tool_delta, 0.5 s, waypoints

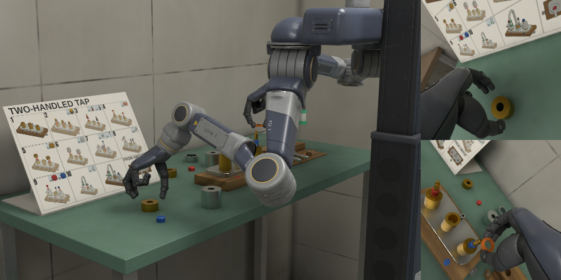R 154 323 1805, 1 100 1, -96 0 29, 20, tips 15 27 124, 24 62 125, 7 64 126, -10 43 56, -22 42 50. L -160 442 1434, 0 100 0, 98 0 -18, 59, tips 15 -10 124, 24 -83 125, 7 -84 125, -10 -40 66, -21 -39 59. Base. Camera 487, 0 20 98, 100 0 0

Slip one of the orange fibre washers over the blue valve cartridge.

R511505506500501497485t501513497i499494498m500493497r500500500l501499501 L500500500500500500499t500500500i500500500m500500500r500500500l500500500 B500500500
